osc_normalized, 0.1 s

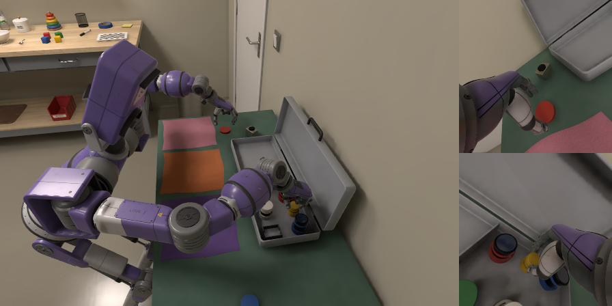R 703 14 853, 1 1 -100, 97 26 1, 25, tips 15 26 124, 24 65 125, 7 67 125, -10 43 55. L 411 505 851, 0 -1 -100, -97 -25 1, 68, tips 15 -5 125, 23 -88 125, 7 -88 125, -10 -40 66. Base. Camera 535 -638 1613, -7 77 -64, 100 9 0

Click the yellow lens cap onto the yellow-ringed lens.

[0.002, -0.002, -0.013, -0.011, 0.002, 0.002, 0.79, 0.000, 0.000, 0.000, 0.000, 0.000, 0.000, 0.000, 0.000, 0.000, 0.000, 0.000, 0.000, 0.000, 0.000, 0.000, 0.000, 0.000, 0.000, -0.41, 0.000, 0.000, 0.000, 0.000, 0.000, 0.000, 0.000, 0.000, 0.000, 0.000, 0.000, 0.000, 0.000, 0.000, 0.000]
